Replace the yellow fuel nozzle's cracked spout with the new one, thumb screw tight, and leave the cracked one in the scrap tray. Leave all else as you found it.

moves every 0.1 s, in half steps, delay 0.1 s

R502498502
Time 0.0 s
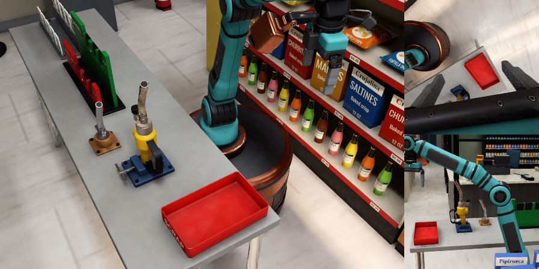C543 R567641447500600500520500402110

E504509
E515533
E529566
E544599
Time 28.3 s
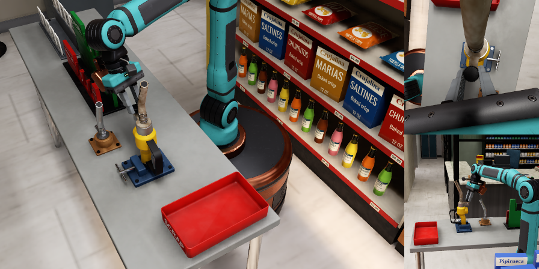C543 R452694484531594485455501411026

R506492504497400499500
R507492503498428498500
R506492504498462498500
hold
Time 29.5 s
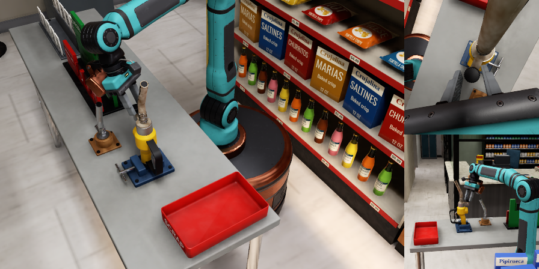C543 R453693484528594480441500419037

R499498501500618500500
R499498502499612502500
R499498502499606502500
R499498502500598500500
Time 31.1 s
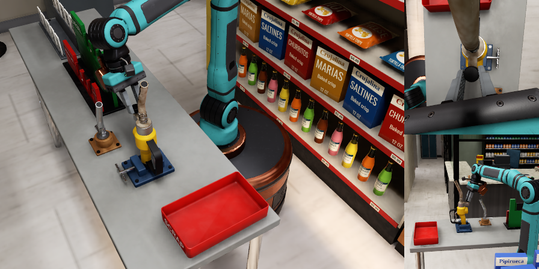C543 R452693484529594481444501417026

R505496504497388499500
R505496505498410499512
R504496504498458498500
R504498502498510498500
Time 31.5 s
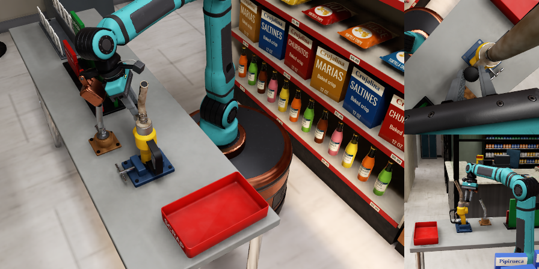C543 R453693484534594504509500400038

R500498500500562500500
R500498500500598500500
R500498500500618500500
R502498500498626500500
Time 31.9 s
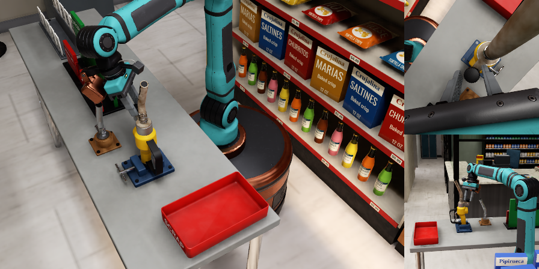C543 R453693484533594489467501406038

R502496499498624501500
R500496500498620501500
R497496500500614500500
R497498501500608500500
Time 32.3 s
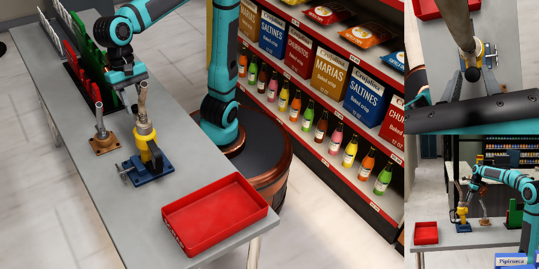C543 R452693483514594468409500459038

R499498502500602500500
R500498502500590500500
R500496502500570500479
R500498502500524500500
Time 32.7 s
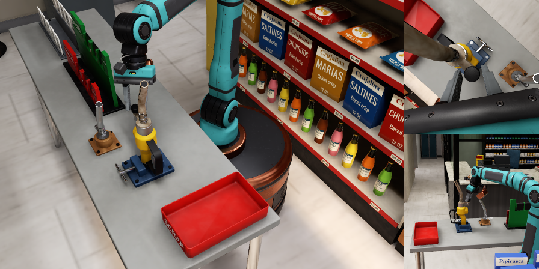C543 R452693483493594466402500522037

R502498501500476500500
R504498501500434500500
R504498501500410500500
R506498501500398500500
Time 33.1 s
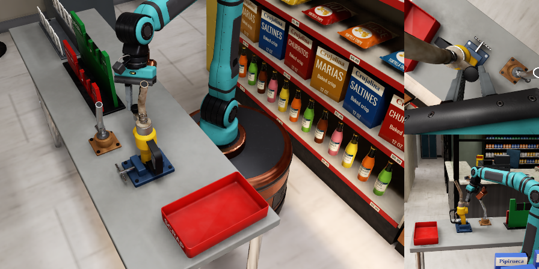C543 R452693483499594466400500503026

R506498502500392502500
R505498503500386502500
R506496502497380501500
R507496504497376501500
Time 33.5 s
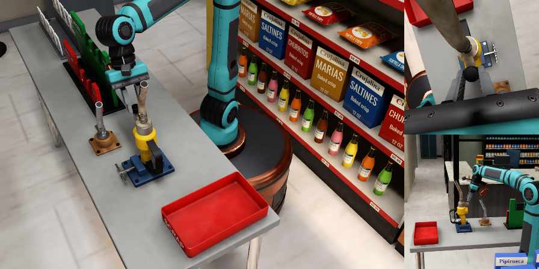C543 R452693484522594474423501436026

R507496504497374500500
R505494504497380499500
R506494504497400499500
R505494503498428498500
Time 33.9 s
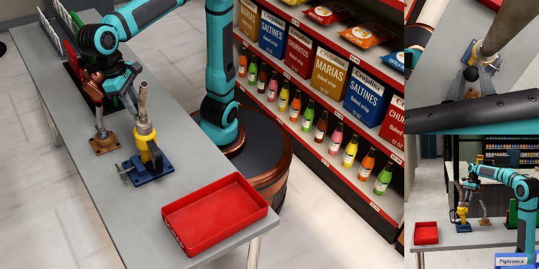C543 R452693484534594498492501400026

R506494504498460498500
hold
hold
hold
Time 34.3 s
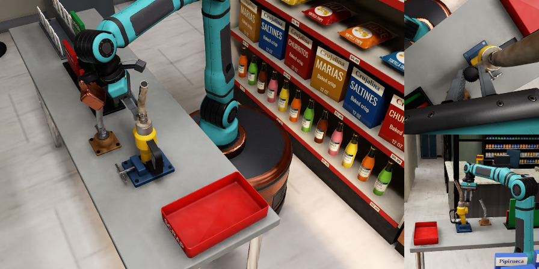C543 R452693484534594506517501401026

R506494503498524498512
R506494503498550498500
R504494501498584500500
R500498500498608500500
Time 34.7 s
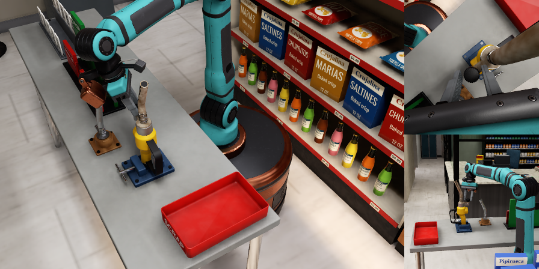C543 R453693484535594499496500400038

R498498500500624500500
R500498500500626500500
R500498500500622500500
R500498500499618501500
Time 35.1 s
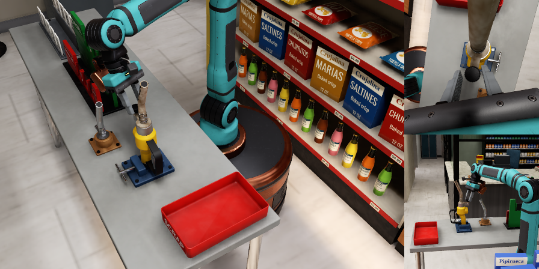C543 R452693484523594475426500433038

R499498502499612502500
R499498502500606500500
R499498502498598499500
R498498502498584500500
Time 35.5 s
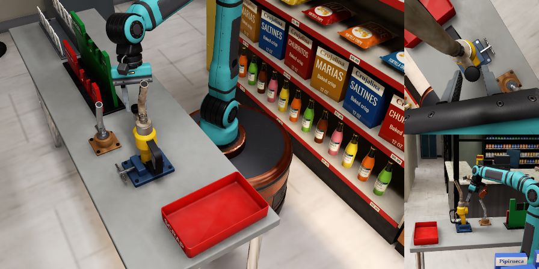C543 R452693483500594466400500500038

R500498502500554500479
R500498502500504500500
R502498501500456500500
R504498501500422500500
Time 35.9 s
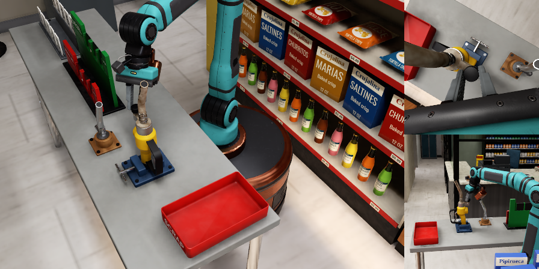C543 R452693484492594466403500524026

R504498501500406500500
R506498502500396500500
R506498501500390500500
R506498502500382500500
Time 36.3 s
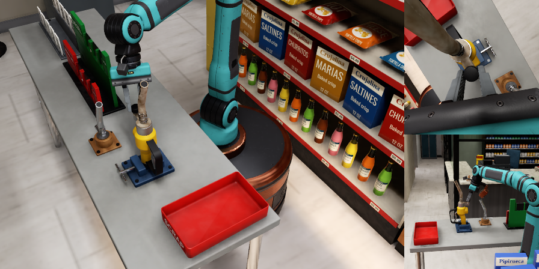C543 R452693484513594468407500463026

R505498503498378499500
R508498503498374499500
R507498505497374500500
R506498503497388499500
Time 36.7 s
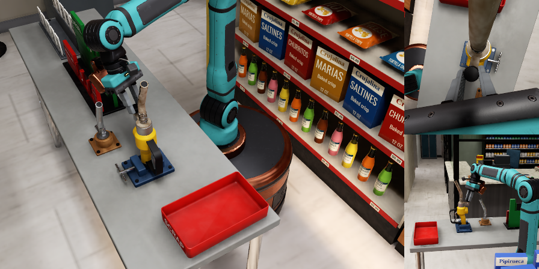C543 R452693484532594488463501407026

R505498505499410498512
R506498503498456498500
R506498502498510498500
R502496500498562500500
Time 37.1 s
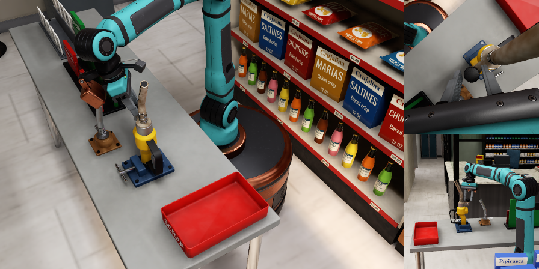C543 R453693484535594504510500400038

R500498500500598500500
R500498500500618500500
R500496500500626500500
R500496500498624501500
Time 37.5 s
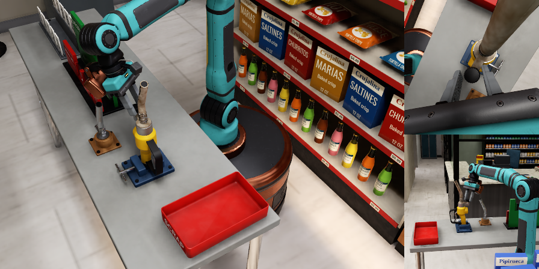C543 R453693484530594482448500414038

R500498500498620501500
R499498502500614500500
R497498501500608500500
R497498501500602500500
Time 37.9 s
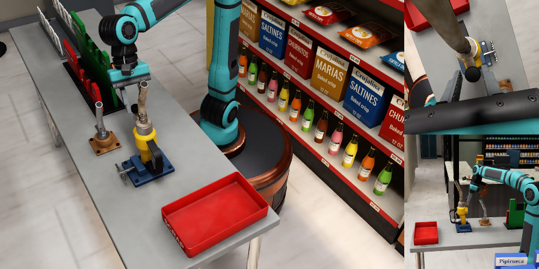C543 R452693484509594467403500476038

R500496502500590502500
R500496502500570500479
R500498502500524500500
R502498501500476500500
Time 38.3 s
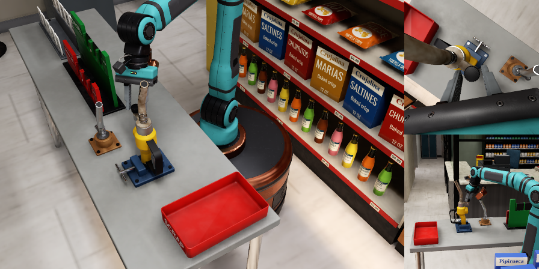C543 R452693484490594467404500529026

R504498501500434500500
R504498501500412500500
R504498502500398500500
R506498502500392500500
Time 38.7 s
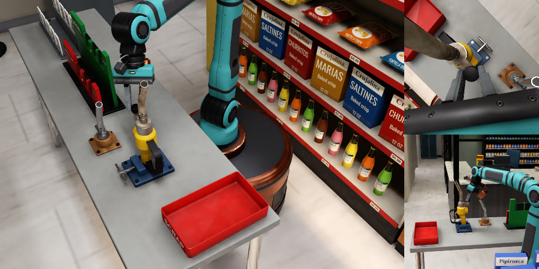C543 R452693484505594466401500487026

R506498501500386500500
R506498502498380499500
R505496503498376499500
R506496503499374499500
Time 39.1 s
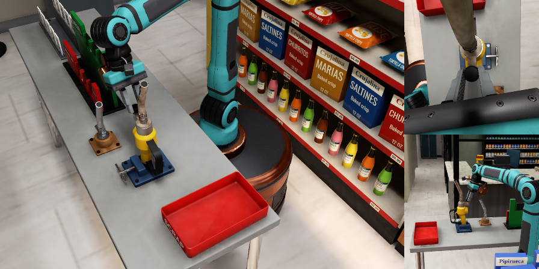C543 R452693484527594479438500422026

R505494504499380498500
R506494504497400499500
R507494503498428498500
R506494504498462498500
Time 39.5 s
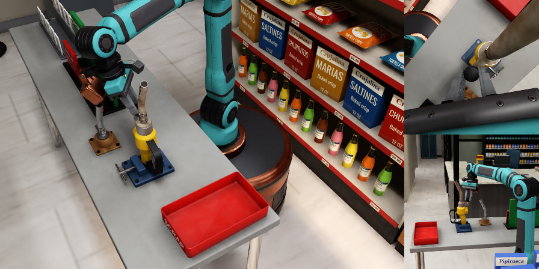C543 R452693484534594502506500400026

R506494503
hold
hold
R506494503500522498512
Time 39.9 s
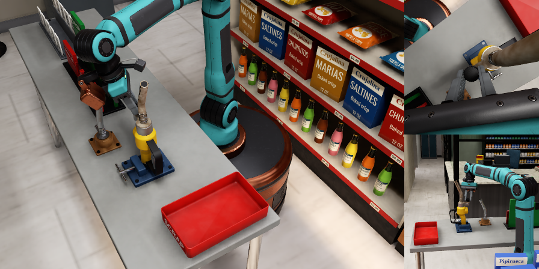C543 R452693484534594506516500401026

R506494501500550498500
R506496501500584500500
R502498500500610500500
R498498500498624500500
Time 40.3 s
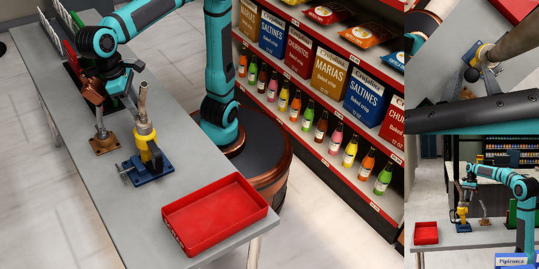C543 R453693484534594493479501402038

R498498501498626501500
R500498500498622501500
R500498500500618500500
R500498500500612500500
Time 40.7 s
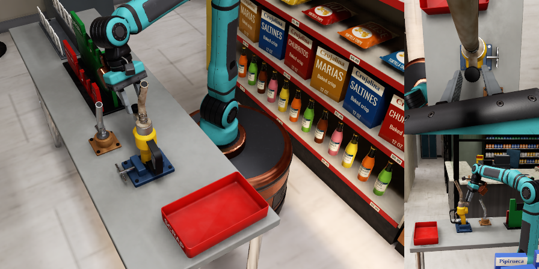C543 R452693483518594470414500449038

R497498501500606500500
R499498502500596500500
R500498504498582500500
R500498502498554500479
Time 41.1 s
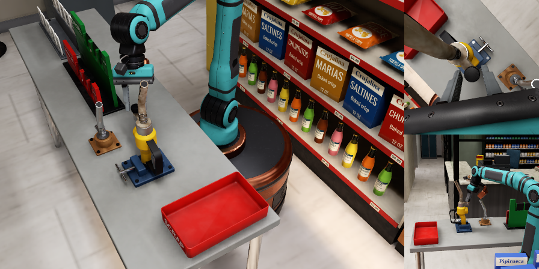C543 R452693483495594466401500514038

R500498502500506500500
R502496501500458500500
R504498501500422500500
R504498501500404500500
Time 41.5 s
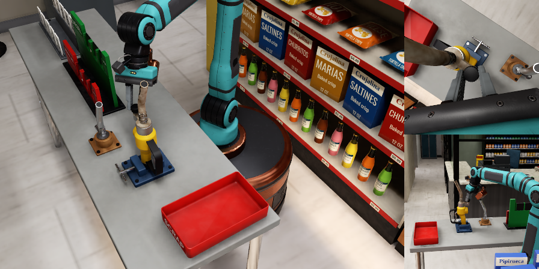C543 R452693484496594466401500512026

R506498502500394502500
R506498503500388502500
R506498502500384500500
R505498503498378499500
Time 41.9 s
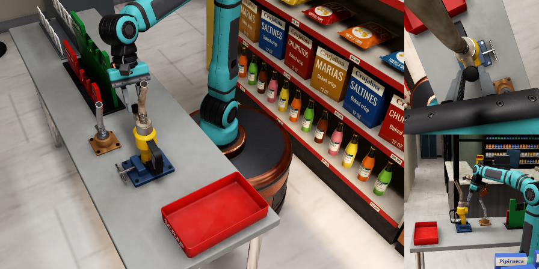C543 R452693484519594471416500446026

R508498503497374500500
R507498505497372500500
R506496503497386499500
R505496505498410499511
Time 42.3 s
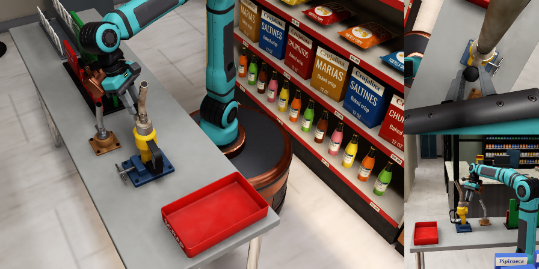C543 R452693484534594495482501402026

R506496503498458498500
R504498502498510498500
R500498500500560500500
R500498500500598500500
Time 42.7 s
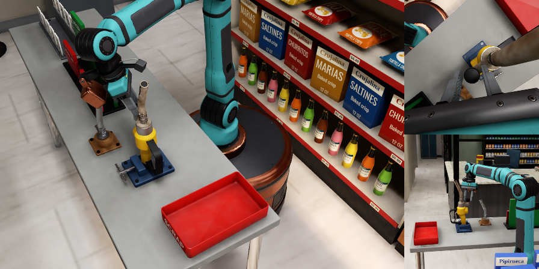C543 R453693484535594500501500400037

R502498500500618500500
R500496500498626500500
R500496500498624501500
R500498500498620501500
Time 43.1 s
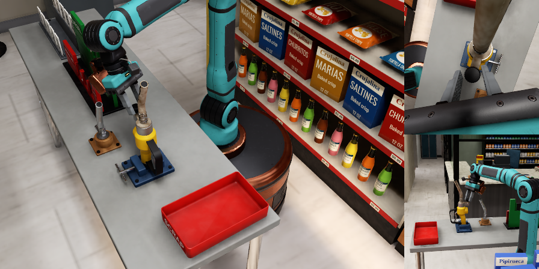C543 R452693484525594477432500427037

R500498500500614500500
R497498501500608500500
R497496501500602500500
R500496502500590500500
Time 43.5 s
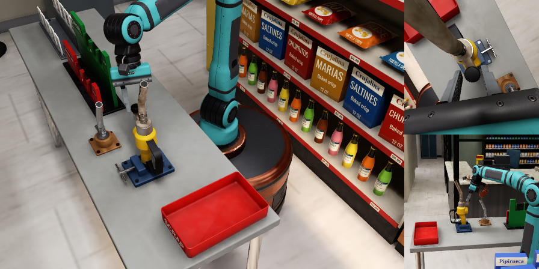C543 R452693483503594466400500493037

R500496502498570500479
R500498502498524500500
R504500501500476500500
R505500503500434500500
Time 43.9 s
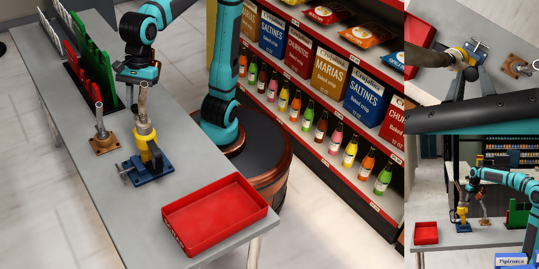C543 R452693483491594466404500527026

R505500503500410500500
R504500502500398500500
R506500502502390500500
R505498503500384500500
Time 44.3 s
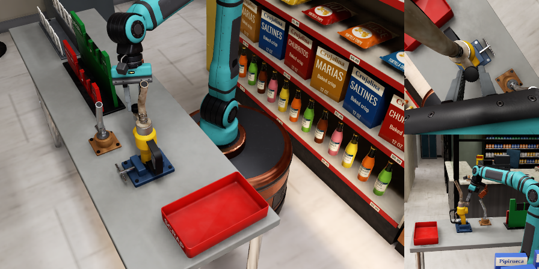C543 R452693483510594467405500470026

R505498504501378498500
R505498503501374498500
R504496504501372499500
R505496504499380498500
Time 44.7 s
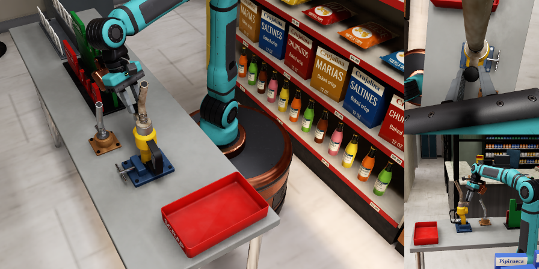C543 R452693484530594485455500411026

R504494505499400498500
R505496505500428498500
R504496504500462498500
hold
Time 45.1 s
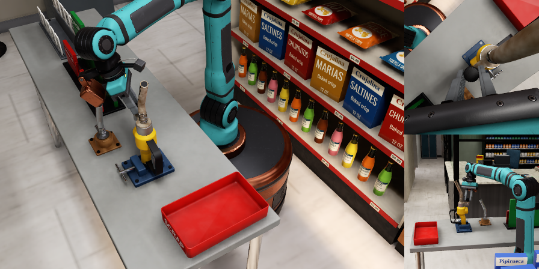C543 R452693484534594505514500401026

hold
R504484503
R503472505
R505460509
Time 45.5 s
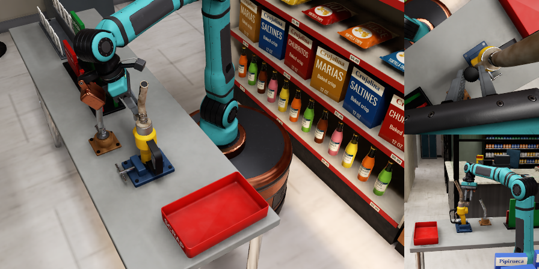C543 R452691484534594506517500401026

R503458517500502502500
R506468539501502506500
R508484564502506514500
R508512590501512531500
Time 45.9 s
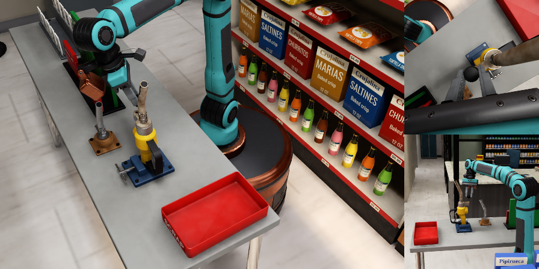C543 R453685489532594506516501401026

R507538604503518547500
R505564603505522557500
R500582594505524561500
R496598578505524562500
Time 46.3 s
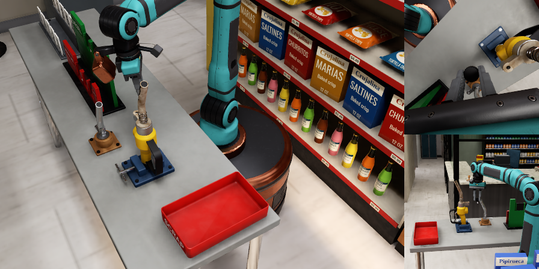C543 R454694507504600506502506400026

R494608566504524562500
R492614550505524564500
R492618539504524562500
R494618527504524560500
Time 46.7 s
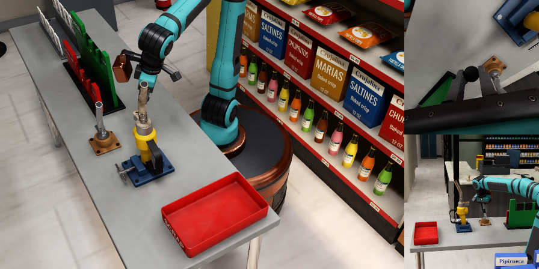C543 R453715519466593512484506402026

R494614520502522555500
R497602513501516541500
R498588509501510525500
R501566504502506512500
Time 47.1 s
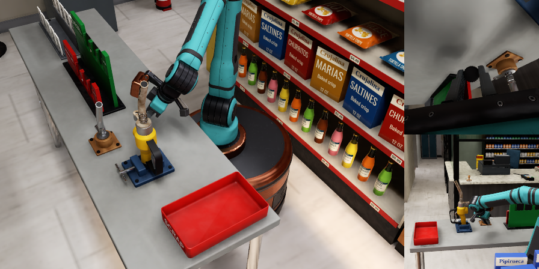C543 R451736522440577519470500405026

R503548501
R503532501
R501524502
R501512502
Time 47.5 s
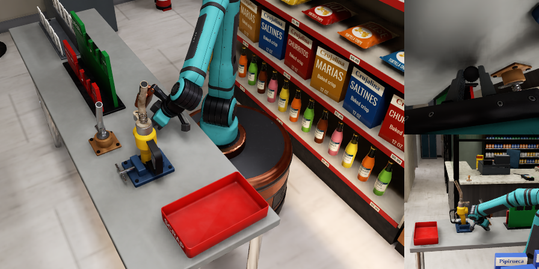C543 R451745523437575521468500405026

hold
hold
R503498501500500500520
hold
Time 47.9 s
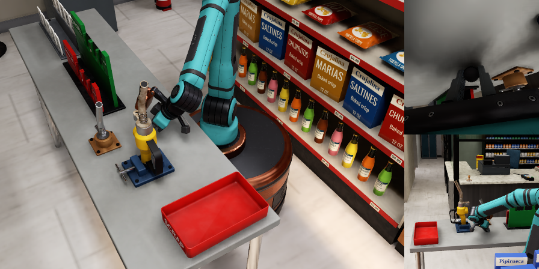C543 R451746523438575521468500405028

hold
hold
hold
hold
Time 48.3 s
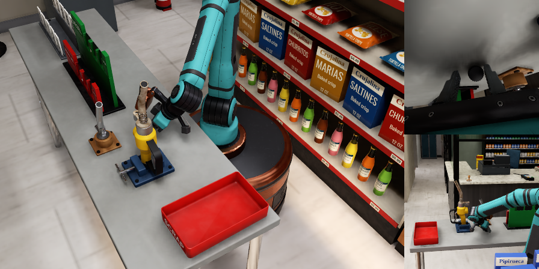C543 R451747523438575521468500405046

R504486501
R510470499
R518442496
R525416492497500497500
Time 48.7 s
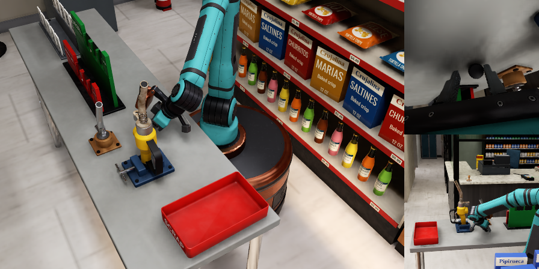C543 R452743522438575521468500405046

R533396487487508485500
R539386483476516472500
R539388478467522461500
R537394473463524454500
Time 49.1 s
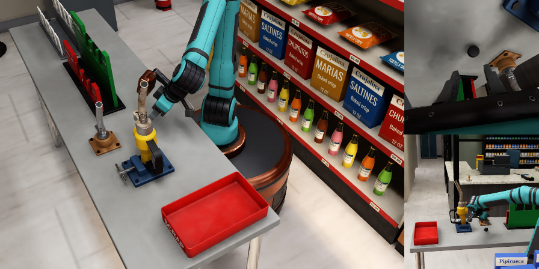C543 R458724519448584516462494408046

R532398468461526452500
R529398463461526450500
R522398458461526451500
R515400450461526451500
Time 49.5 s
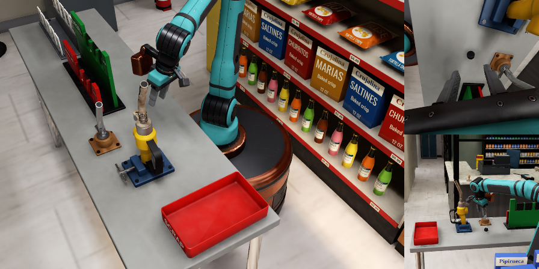C543 R464704513479598499444487418046

R506404441460526452500
R498408432460526452500
R489416423461526452500
R480426414461526451500
